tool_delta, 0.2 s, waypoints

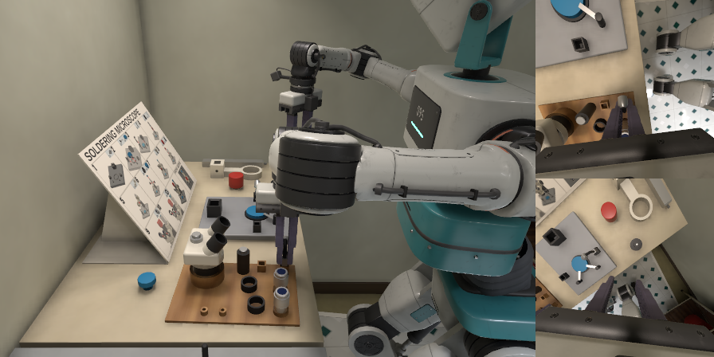R 97 370 968, 0 100 0, 69 0 72, 50. L 52 494 634, 0 100 -5, 100 0 -2, 11. Base. Camera 535, 1 43 90, 100 -3 0

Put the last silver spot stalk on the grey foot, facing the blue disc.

R500500500 L499500500500505500490 B500500500
